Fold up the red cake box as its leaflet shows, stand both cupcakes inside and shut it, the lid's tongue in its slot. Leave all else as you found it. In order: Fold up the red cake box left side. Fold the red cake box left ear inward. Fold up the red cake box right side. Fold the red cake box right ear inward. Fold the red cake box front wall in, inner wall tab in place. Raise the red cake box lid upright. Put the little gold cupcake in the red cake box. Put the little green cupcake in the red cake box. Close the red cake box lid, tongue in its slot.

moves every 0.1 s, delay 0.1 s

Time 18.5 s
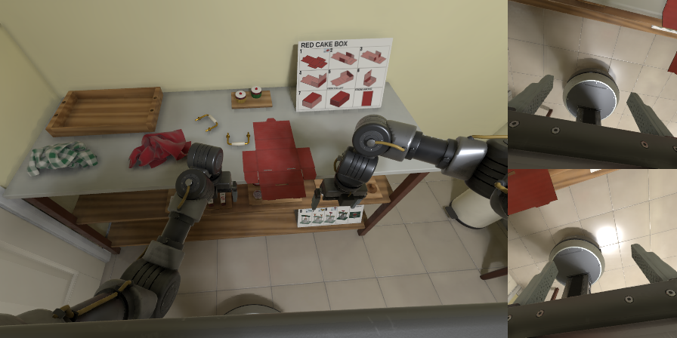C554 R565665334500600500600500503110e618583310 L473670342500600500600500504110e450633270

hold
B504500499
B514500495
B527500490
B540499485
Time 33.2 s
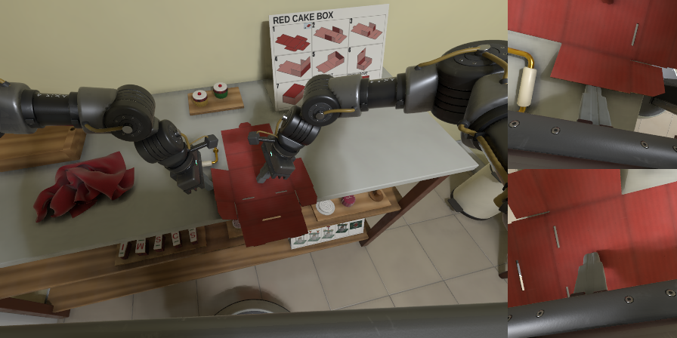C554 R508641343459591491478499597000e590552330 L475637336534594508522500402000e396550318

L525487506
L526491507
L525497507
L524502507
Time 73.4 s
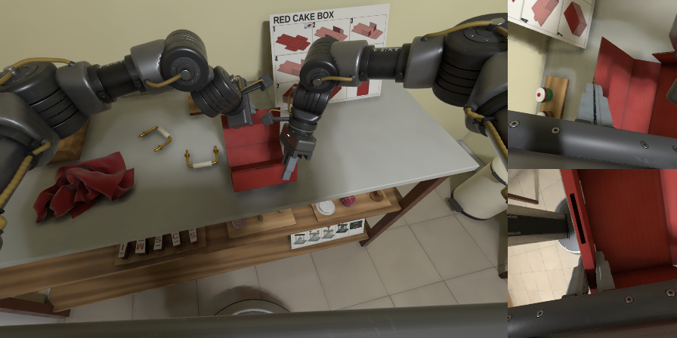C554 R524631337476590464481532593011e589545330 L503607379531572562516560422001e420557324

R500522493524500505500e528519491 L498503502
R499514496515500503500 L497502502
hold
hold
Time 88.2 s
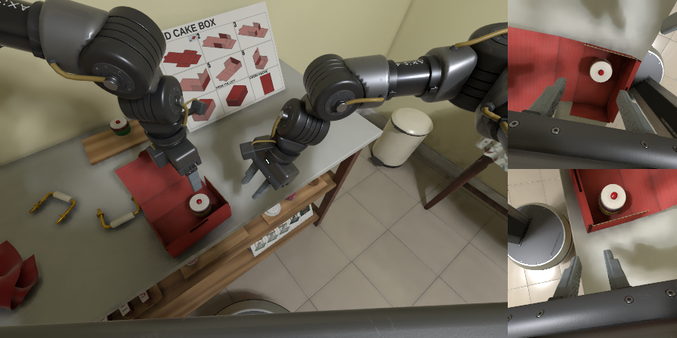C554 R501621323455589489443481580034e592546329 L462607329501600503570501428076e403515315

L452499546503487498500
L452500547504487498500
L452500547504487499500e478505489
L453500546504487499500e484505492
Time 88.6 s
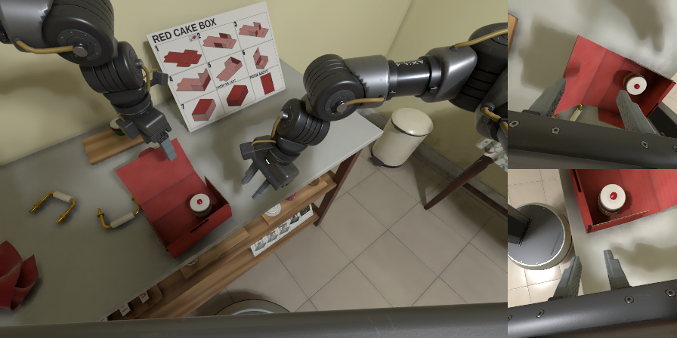C554 R501621323455589489443481580034e593546329 L443606347504600507581501442076e392518309

L452500546504487499500e488505494
L452500547504487498500
L452501547504487498500
L453500547504487499500
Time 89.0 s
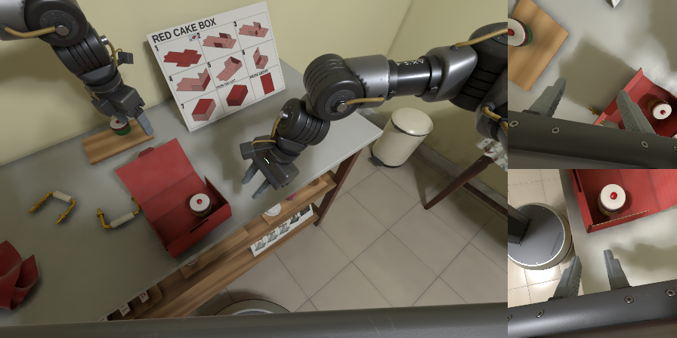C554 R501621323455589489443481580034e593546329 L424606365505599512590501457076e388521308

L452500547504487499500
L453500546504488499500
L452500547504487499500
L456501544504488499500e532515521
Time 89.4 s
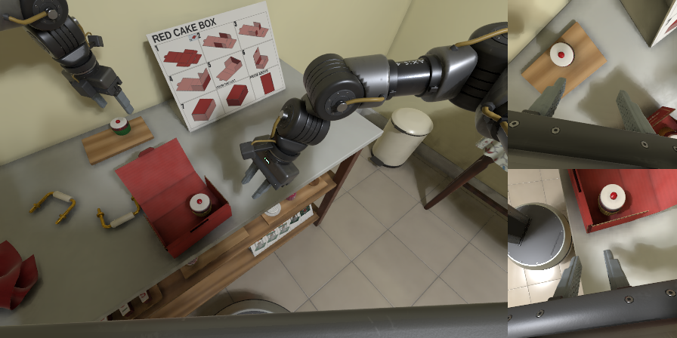C554 R501621323455589489443481580034e593546329 L407606381505599516596500472076e391524311

L471500530503492499500
L488499514
hold
L501499500501500501500
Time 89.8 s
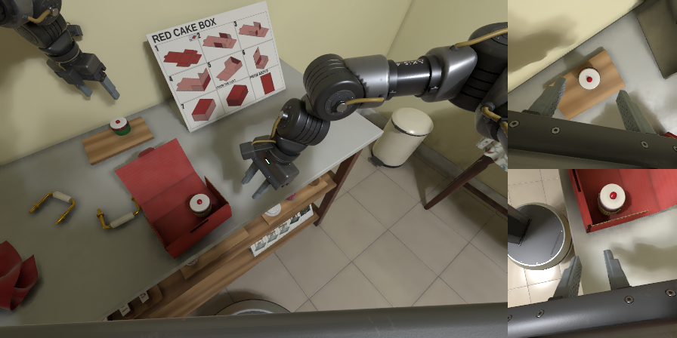C554 R501621323455589489443481580034e593546329 L394606393504598520599499483076e400529317

hold
hold
L500520501501498500500
L500538501501495500500
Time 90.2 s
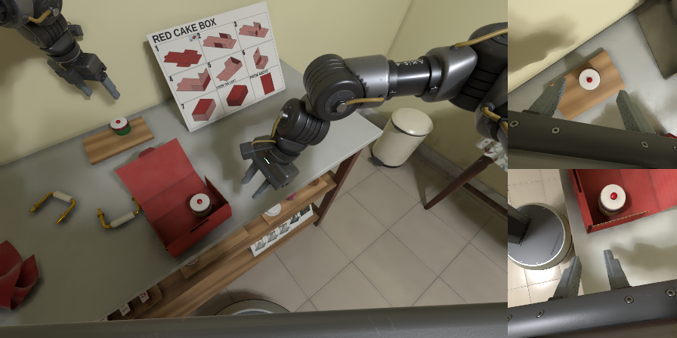C554 R501621323455589489443481580034e593546329 L395606394504598520599500483076e400529317

L499550501501494500500
L499549503501494500500
L499550501501496500500
L500546500
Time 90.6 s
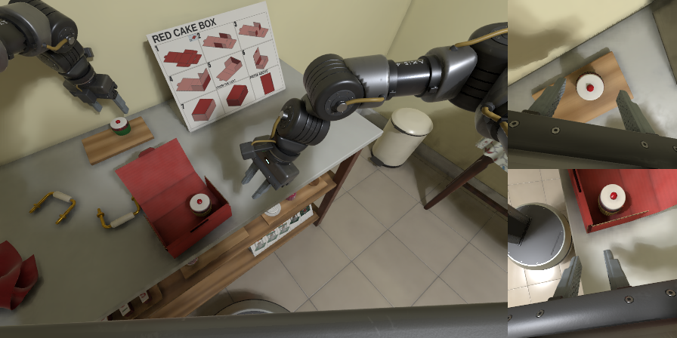C554 R501621323455589489443481580034e593546329 L395623394502598522600500490076e399540318

L500536500
L501523501
L500511500
hold
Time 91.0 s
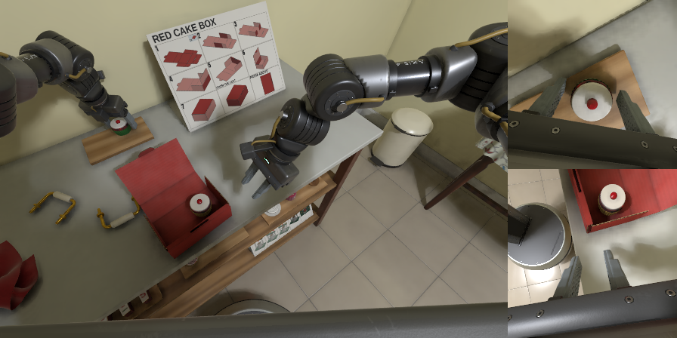C554 R501621323455589489443481580034e593546329 L395639394502597522600500491076e402552319

hold
L500499500
hold
L500500500500500500477
hold
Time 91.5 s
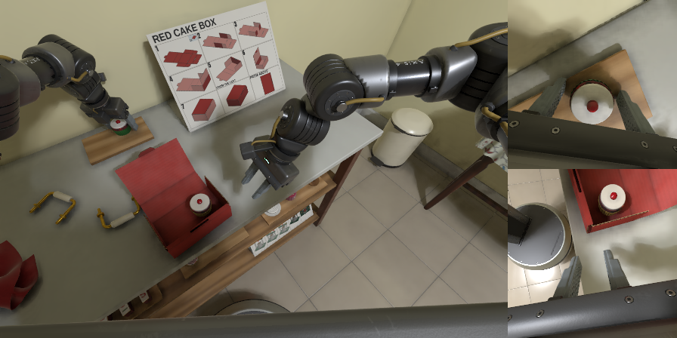C554 R501621323455589489443481580034e593546329 L394639394502597522600500491076e402552319

hold
hold
L500499500500500500496
hold
L501496500
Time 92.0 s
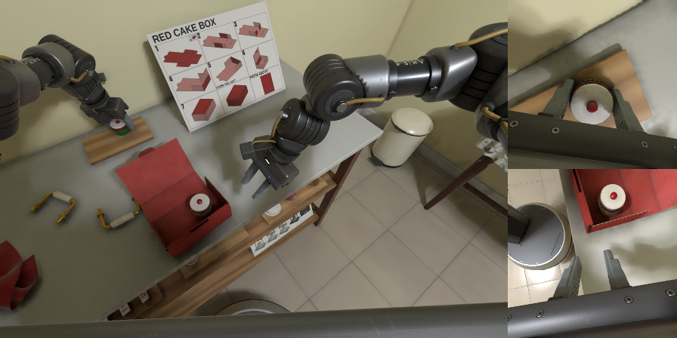C554 R501621323455589489443481580034e593546329 L394639394502597522600500491055e402552319

L500491500
L500475500
L500454500
L502437498
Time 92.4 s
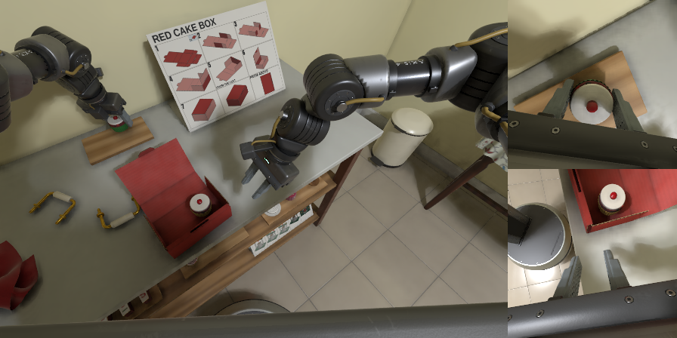C554 R501621323455589489443481580034e593546329 L394633394502597523600500492055e401549319

L504432493500501500500
L512444482500505500500
L523464466499510500500
L532482453499514500500
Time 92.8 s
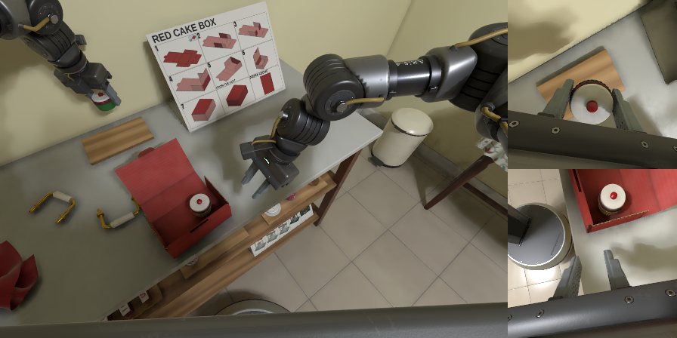C554 R501621323455589489443481580034e592546329 L397609390502597523599500487055e394532315

L537492445499517499500
L539498442499518499500e468492473
L541500441499518499500e475494477
L541500442499518499500e482495482
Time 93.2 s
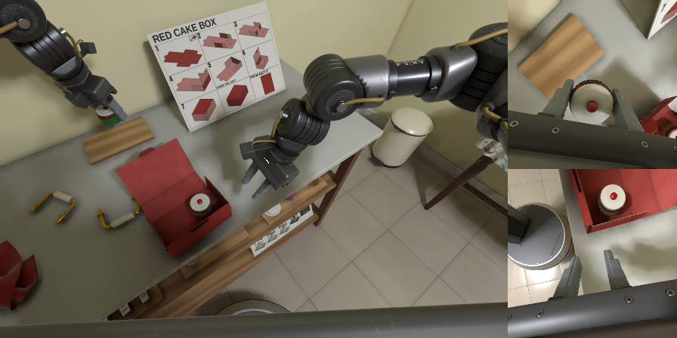C554 R501621323455589489443481580034e593546329 L414606366508597522593501463055e377526301

L540501442499518500500e486497486
L540501442499518500500e491497490
L540501442499517499500e495497494
L540502442499517499500
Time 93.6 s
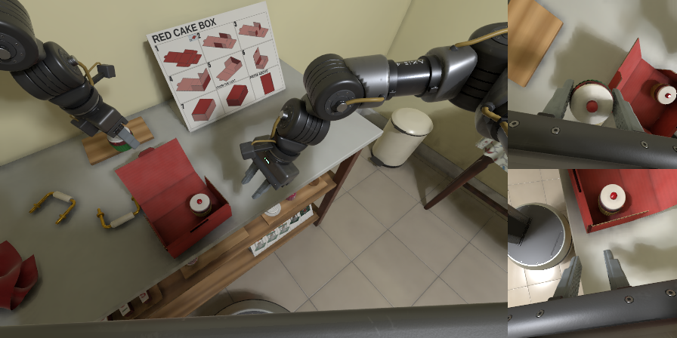C554 R501621323455589489443481580034e593546329 L428606346512597520583501444055e373524297

L540506443499516499500
L541515445499514500500
L541524449499511500500
L539534454499508500500e531515531
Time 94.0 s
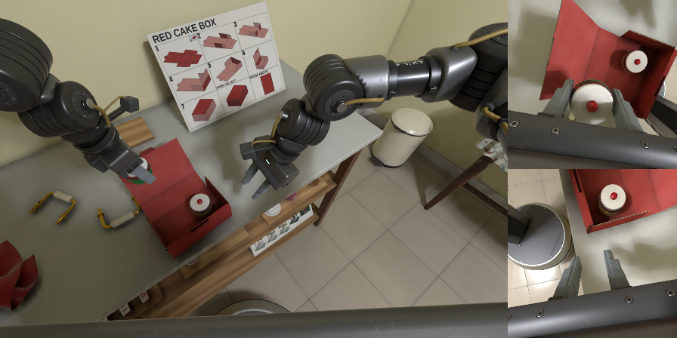C554 R501621323455589489443481580034e593546329 L443610325516597517570501429055e374525299

L534543459499506500500e536525534
L526538469499503499500
L514522483
hold
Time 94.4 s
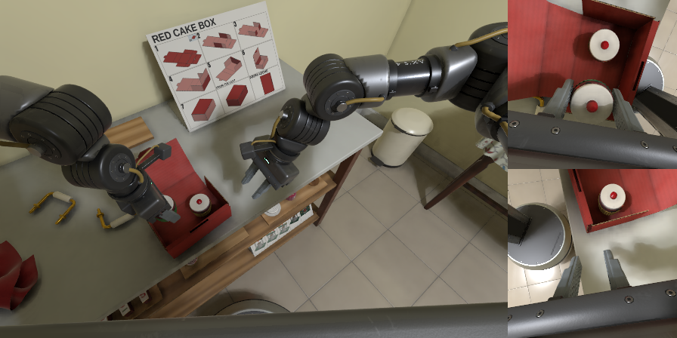C554 R501621323455589489443481580034e592546329 L455625310517597515565500424055e387533311

hold
hold
L500513500500501500500
L499527500
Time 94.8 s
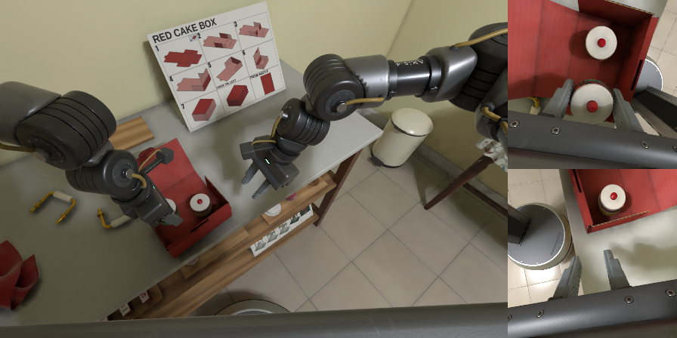C554 R501621323455589489443481580034e593546329 L456625310518597515565500424055e389535312

L499534500
L499530500
L500522499
L500515499
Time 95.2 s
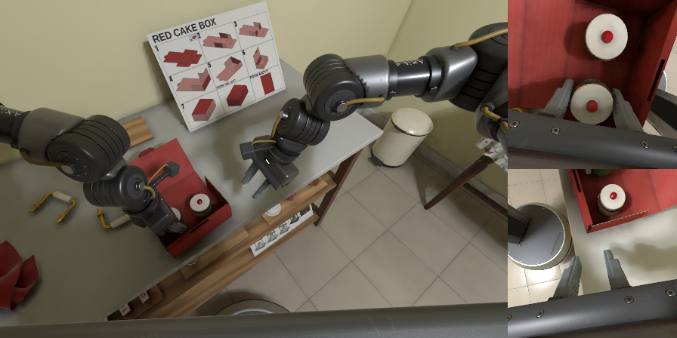C554 R501621323455589489443481580034e593546329 L455638310518597514564500423055e388546312

L500508500
L500506500
hold
hold
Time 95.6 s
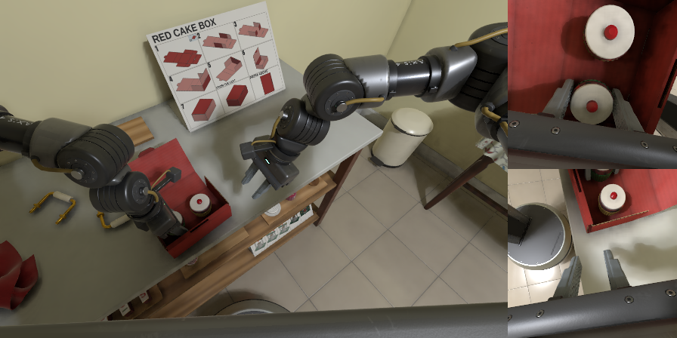C554 R501621323455589489443481580034e593546329 L455642310518597515564500423055e388551312

hold
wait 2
R490501489499499499491 L500500500500500500519
R480501478 L500499500
R474502471498499498500 L500493500
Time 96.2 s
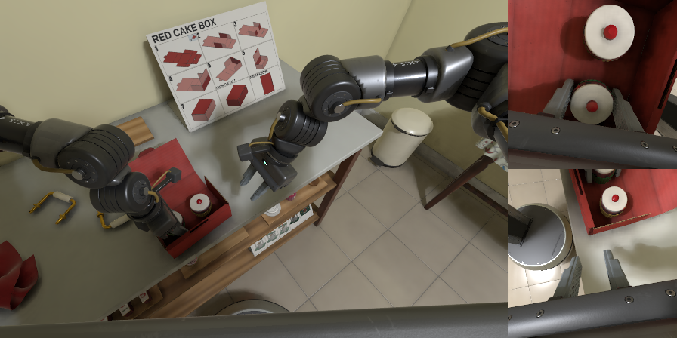C554 R499621320456589488443482580034e591546329 L455642310517597515564500423055e387551312

R474502472498499498500 L499484499
R475502471497499498500 L500468500e503467502
R477501473498499498500 L500458500
R485500482e477497503 L501468500
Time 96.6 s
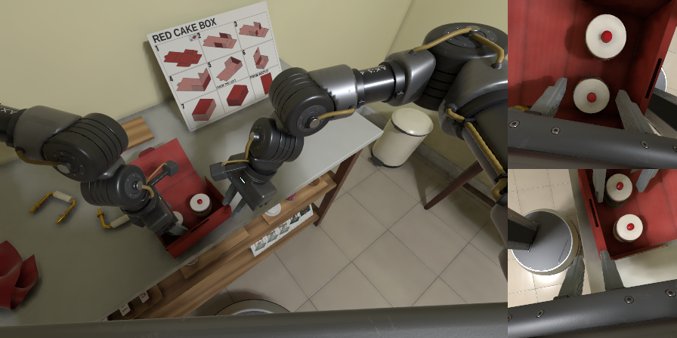C554 R489622309458590485441486580025e579547332 L455633310518597515564500424074e388545312

L500486499
hold
hold
hold
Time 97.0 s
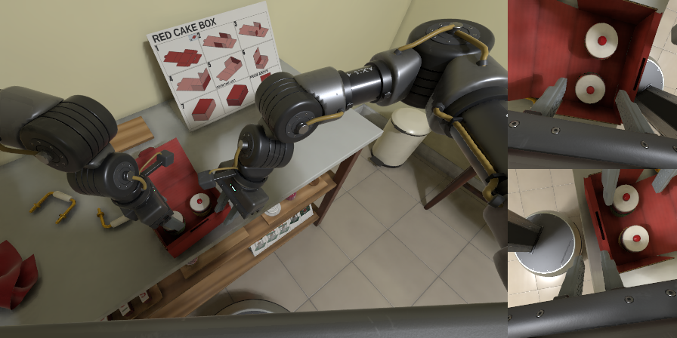C554 R486622306459590484441487580025e572546332 L455627309518597515564500423074e388537312

hold
R500505500 L487483512501500499460
R499509502 L473466524503500497460
R499512502 L464456531504500496460
